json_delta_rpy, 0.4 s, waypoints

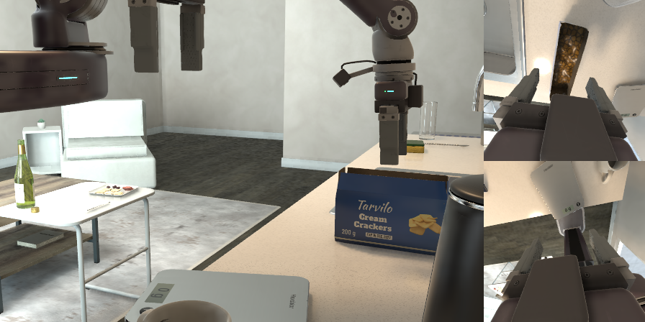R 350 40 321, 0 0 -100, 0 -100 0, 94. L 571 398 165, 6 -1 -100, 2 -100 1, 94. Camera 718 -545 327, -41 89 -19, 91 42 0

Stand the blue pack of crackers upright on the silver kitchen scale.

{"right": {"position": {"x": -1.8, "y": -0.2, "z": 0.3}}, "left": {"position": {"x": 4.2, "y": 1.0, "z": -7.4}, "rotation": {"roll": 0.2, "pitch": -0.6, "yaw": 0.0}}}
